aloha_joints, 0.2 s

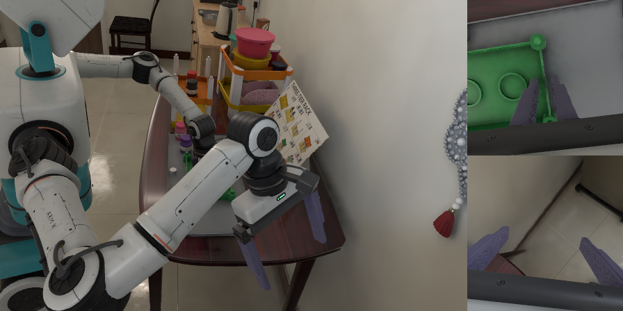R joints 122 85 -91 102 -102 105 -89, 427 -546 1110, 33 -26 -91, -94 -22 -27, 128. L joints 86 4 -102 78 -101 72 60, 497 -45 817, 16 -5 -99, -30 -95 0, 24. Torso joints 346. Base. Camera 94 -864 1626, 41 71 -58, 90 -42 12
[1.494, 0.074, -1.788, 1.368, -1.756, 1.250, 1.039, 0.19, 2.125, 1.480, -1.589, 1.784, -1.775, 1.825, -1.552, 1.00, 0.346, 0.000, 0.000, 0.000]

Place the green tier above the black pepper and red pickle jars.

[1.475, 0.070, -1.799, 1.354, -1.769, 1.233, 1.035, 0.00, 2.125, 1.480, -1.589, 1.784, -1.775, 1.825, -1.552, 1.00, 0.346, 0.000, 0.000, 0.000]
